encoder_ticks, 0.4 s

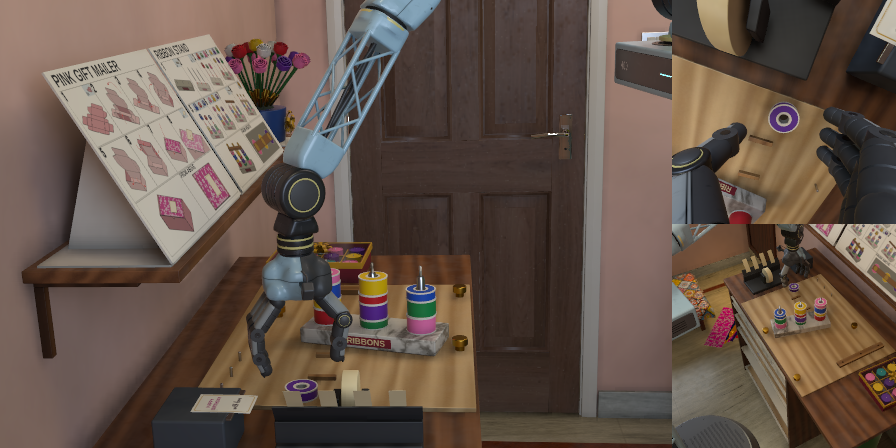R joints -15 77 6 68 -10 34 17, 818 252 87, 2 0 -100, 99 13 2, 100, tips 0 -63 176, 30 60 178, 0 60 178, -30 60 178. Torso joints 860. Camera 799 1703 680, -3 -97 -25, -100 5 -4
1877,2929,2115,2822,1929,2436,2244,100,0,-63,176,30,60,178,0,60,178,-30,60,178,860

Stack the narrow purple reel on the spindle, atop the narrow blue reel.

1873,2933,2110,2826,1927,2418,2249,100,0,-63,176,30,61,178,0,60,178,-30,60,178,860
